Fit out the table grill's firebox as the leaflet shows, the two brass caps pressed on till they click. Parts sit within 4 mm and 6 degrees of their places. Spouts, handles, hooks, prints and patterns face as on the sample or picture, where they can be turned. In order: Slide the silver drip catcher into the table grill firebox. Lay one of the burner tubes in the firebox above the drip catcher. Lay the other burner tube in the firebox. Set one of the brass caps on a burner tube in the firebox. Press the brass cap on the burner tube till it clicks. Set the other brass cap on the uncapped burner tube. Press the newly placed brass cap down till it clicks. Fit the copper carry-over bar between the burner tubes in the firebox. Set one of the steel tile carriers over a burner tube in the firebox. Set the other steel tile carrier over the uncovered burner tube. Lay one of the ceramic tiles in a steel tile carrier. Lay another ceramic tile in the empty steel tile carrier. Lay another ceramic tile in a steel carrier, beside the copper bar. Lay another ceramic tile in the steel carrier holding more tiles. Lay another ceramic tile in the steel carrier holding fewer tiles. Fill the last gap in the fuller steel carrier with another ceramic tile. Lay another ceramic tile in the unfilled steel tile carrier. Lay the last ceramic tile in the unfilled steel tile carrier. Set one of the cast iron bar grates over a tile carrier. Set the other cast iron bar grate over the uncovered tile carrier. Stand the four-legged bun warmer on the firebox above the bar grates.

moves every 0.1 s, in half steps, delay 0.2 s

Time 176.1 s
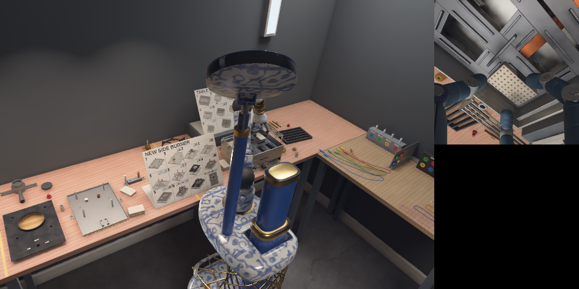C534 R591763679521597508430509571057t500464646i531518646m468518646e546680601

R402490477499520508500
R401494475499522508500
R401494475499522508500
R401498475499520508500
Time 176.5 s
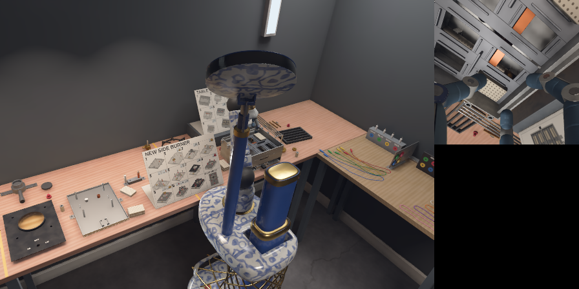C534 R573755674518598505439507579057t500464646i531518646m468519646e539675595

R403502474499518508500
R402504471499516510500
R403510469499510510500
R406518466499504510500
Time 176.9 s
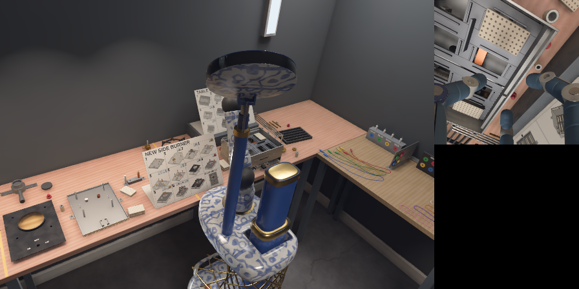C534 R552755669513599503451503587057t500464646i531518646m468519646e532672588

R411530464497494509500
R416538461497486508500e479496480
R429548459497478508500e482498483
R446552461497472508500
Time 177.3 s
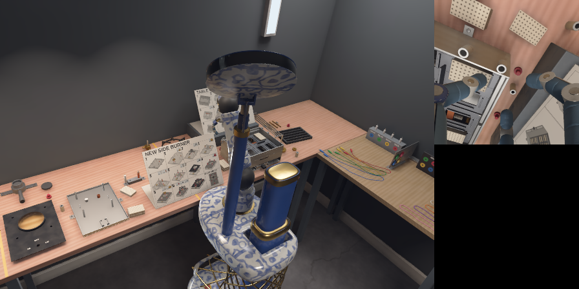C534 R531759662506600502454501589057t500464646i531518646m468519646e528670583

R468544470497472508500
R482532479496478505500
R491518489497488501500
hold
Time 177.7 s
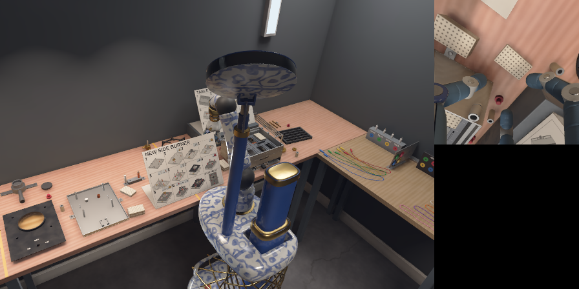C534 R519770654501600501438500579057t500464646i531518646m468519646e525670580

hold
hold
hold
R502516501t500496500i504502500m497502500
R503534499
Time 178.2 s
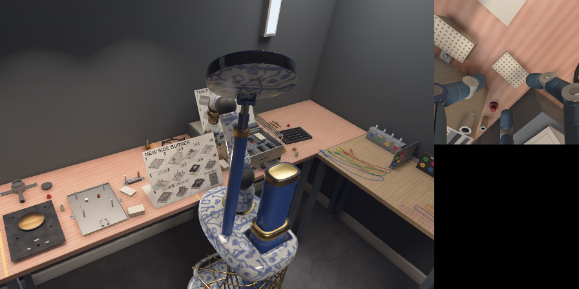C534 R517772652500600500434500575057t500464646i531518646m468519646e525670581

R503554499
R503564499
R503566497499500502500
R503556499
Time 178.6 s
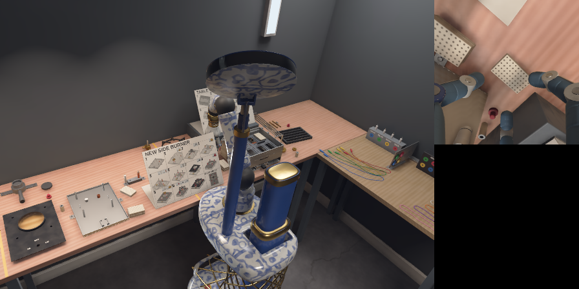C534 R518779652500600500434500575064t500460646i535520646m466520646e524672583

R500542500
R498532499
R500516500
hold
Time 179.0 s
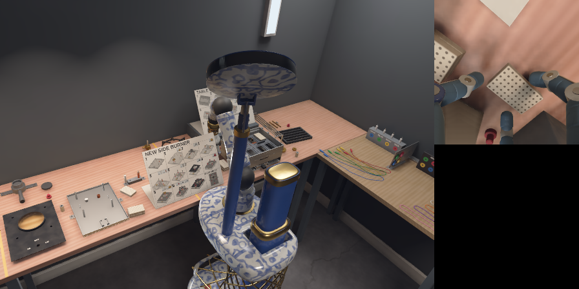C534 R518791652500600499434500575065t500460646i535520646m465520646e522677589

R500500500
hold
Rt500502500i498499500m502499500
Rt500507500i493496500m507496500
Rt500502500i499500500m501499500
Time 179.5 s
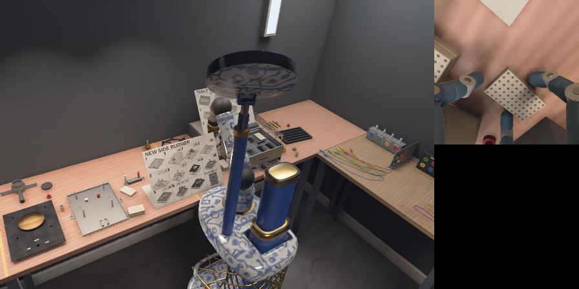C534 R518794652500600500434500575065t500460646i535520646m465520646e521678590

Rt500504500i494497499m505497499
Rt500507499i490495498m509494498
Rt500509498i488493497m512493497
Rt500508498i489494497m511494497
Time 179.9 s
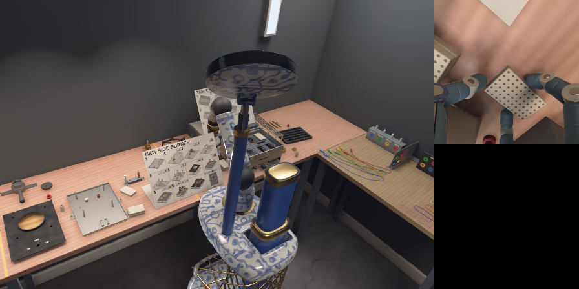C534 R518794652500600500434500575054t500465646i530517646m470517646e521677590

Ri489495497m511495497
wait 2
R500496500
R499480502
R499460504
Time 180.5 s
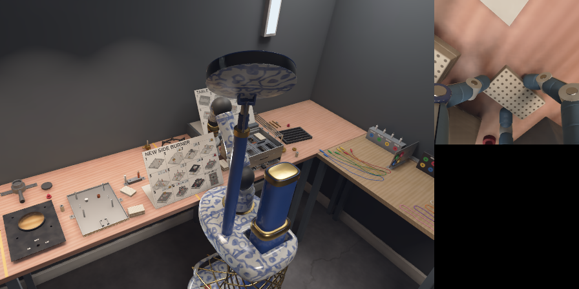C534 R518794652500600500434500575049t500468646i529515646m472515646e521678590

R498436506
R496416507
R496404507
R497400508e512478466
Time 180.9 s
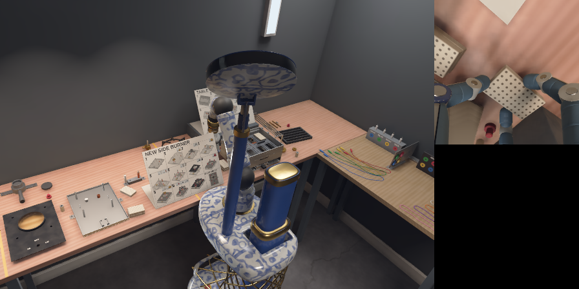C534 R518785653500600500434500575049t500468646i529515646m472515646e523675587

R511402510501500498500
R526410511501500496500
R555432512500498494500
R580456514501498492500i488496497
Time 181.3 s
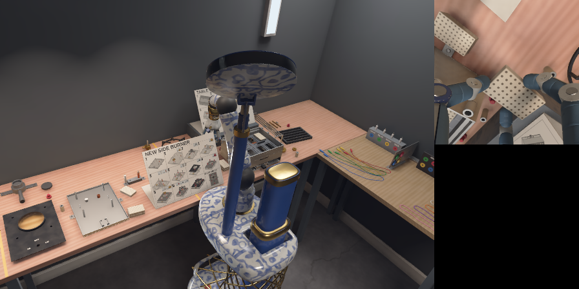C534 R518764654500600500434500575049t500468646i529515646m472515646e527669579

R593482512501498492500
R600498511501498492500
R600506511501496490500
R598508510501496490500
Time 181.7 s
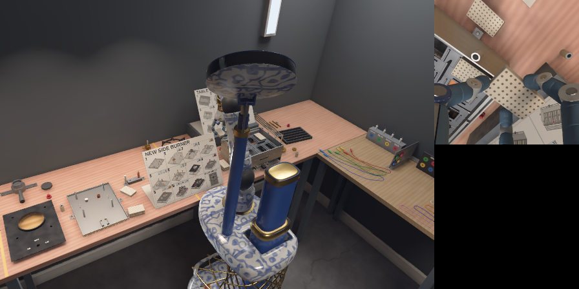C534 R533754657505600501433502574049t500468646i528515646m472516646e532667578

R592508508501498490500
R584506507501498492500
R563504507500498494500
R543502504502498494500
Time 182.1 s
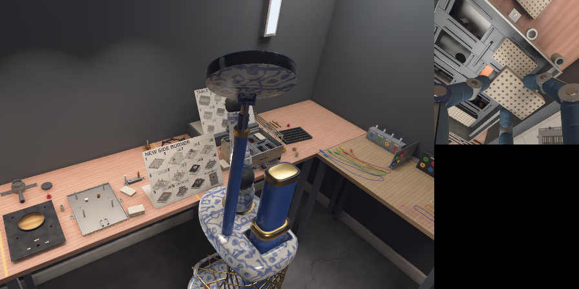C534 R555755659511599502432506573049t500468646i528516646m472516646e536668581

R521500501501500496500
hold
hold
hold
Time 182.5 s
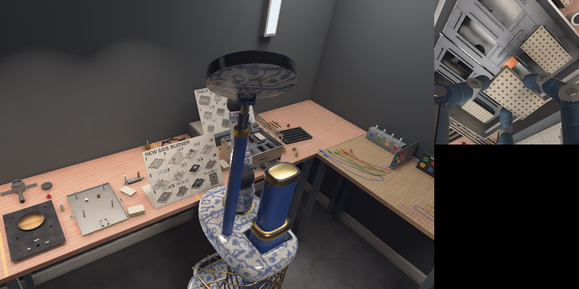C534 R565756660515599503431509572049t500468646i528516646m472516646e538668583

R499516504499494502500
R497536508499490502500i488496496m512496497
R497550508499494502500
R499556502
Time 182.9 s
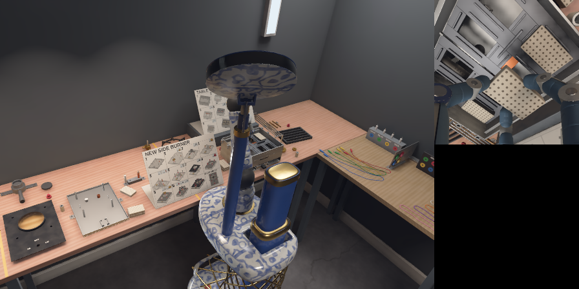C534 R565757660515599502430509571049t500468646i528516646m472516646e538669584

R500546500
R500532500
R498516499499500504500
R496506501497500508500
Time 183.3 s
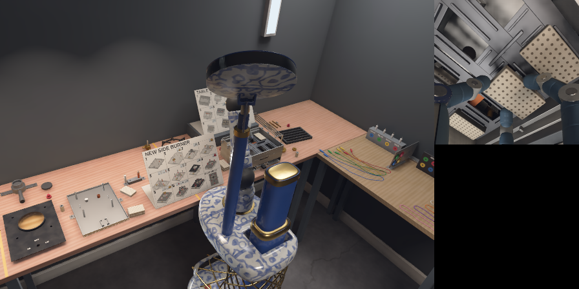C534 R565768661514599502428509569048t500469646i528516646m472516646e537671588

hold
hold
hold
hold
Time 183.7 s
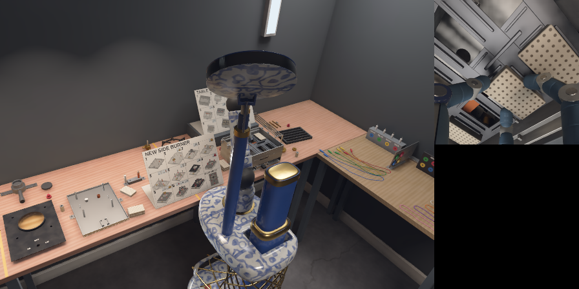C534 R564771661511599501428507569048t500469646i528516646m472516646e538672590

Rt500504499i490498497m509497497
Rt500501500i497499499m503499499
Rt500499500i501500500m499500500
Rt500499500i501501500m499501500
Rt500498500i501501500m499501500
R500500500i501501500m499501500
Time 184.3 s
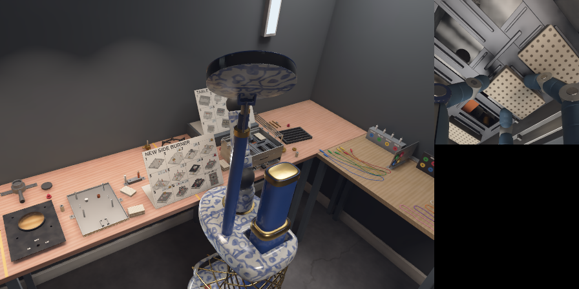C534 R564771661511599501428507569051t500467646i530516646m470516646e538672590

R500496500
R500478500e494496494
R500456500t500499500i501501500m499501500
R498428499
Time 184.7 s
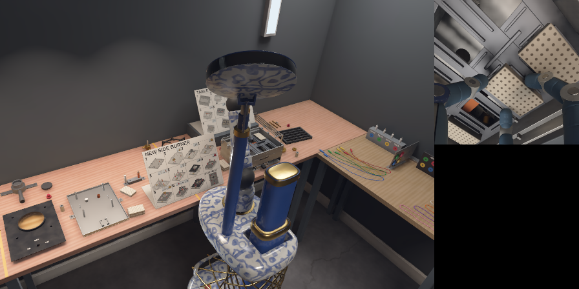C534 R564770661511599501428507569054t500466646i531517646m469517646e538672590

R500406500t500498500i501501500
R498394499m500501500
R497390501
R497390501
